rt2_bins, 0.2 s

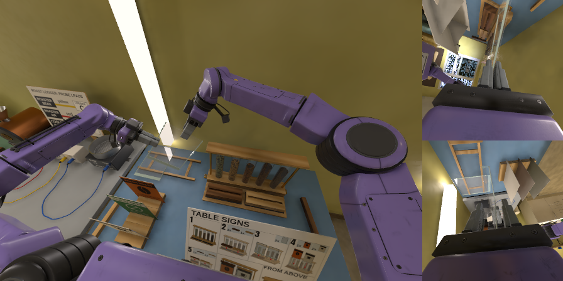R 482 184 1115, -19 49 -85, -98 -17 12, 40. L 456 313 1055, 8 -85 -53, 98 17 -11, 7. Base. Camera 129 17 1475, 67 14 -73, 20 -98 0

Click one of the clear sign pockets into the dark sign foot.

0 128 128 128 128 128 128 147 128 128 128 128 128 128 255 128 128 128
